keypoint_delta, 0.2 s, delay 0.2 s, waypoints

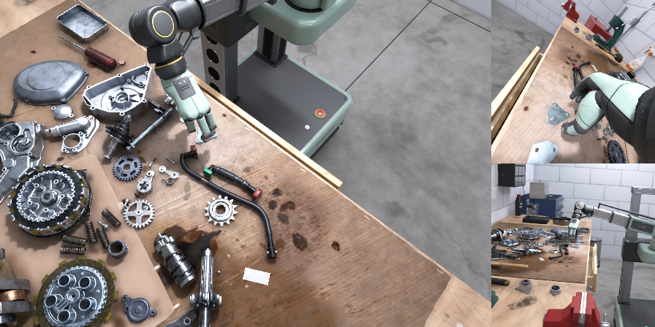R -89 678 465, 0 100 0, 56 0 -83, 56, tips 15 12 124, 24 82 125, 6 83 125, -10 40 66. Camera 1535, 2 88 47, 100 -3 0

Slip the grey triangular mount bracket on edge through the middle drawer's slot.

R512518507507499509492499490t500500500i500500500m500500500r500500500
